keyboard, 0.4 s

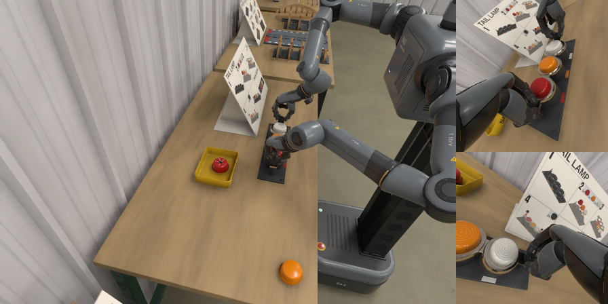R 253 692 979, -1 100 0, -88 -1 48, 17, tips 16 31 123, 25 65 124, 6 63 123, -13 40 64. L 197 694 719, 0 100 0, 54 0 -84, 10, tips 18 -34 122, 24 -57 122, 6 -66 124, -14 -43 56. Base. Camera 767, 2 68 74, 100 -3 0

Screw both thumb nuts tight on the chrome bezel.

R> a2 r1 e30 x15 thumb 0 -1 1 ring 0 0 -4 L> x10 thumb 7 -1 0 index 0 1 -1
